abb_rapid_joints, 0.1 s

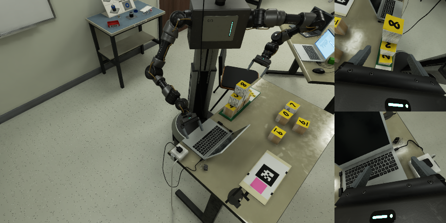R joints 22 29 -47 86 -17 -30 -136, 595 -163 130, 66 39 -65, 51 -86 0, 110. L joints -58 93 -53 142 47 0 -165, 156 328 279, 51 -54 -67, -73 -68 0, 102. Torso joints 922. Base. Camera 1428 -369 1259, -67 2 -74, 3 100 0
T_ROB_R: MoveAbsJ [22.4,29.2,-46.6,86.3,-17.0,-29.8,-136.3], vmax, fine, tool0;
T_ROB_R: g_MoveTo 110.0;
T_ROB_L: MoveAbsJ [-57.6,93.4,-53.5,142.4,47.3,0.1,-165.0], vmax, fine, tool0;
T_ROB_L: g_MoveTo 101.8;
Set_torso [921.6];
Set_base [0.0,0.0,0.0];

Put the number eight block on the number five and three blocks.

Stop;
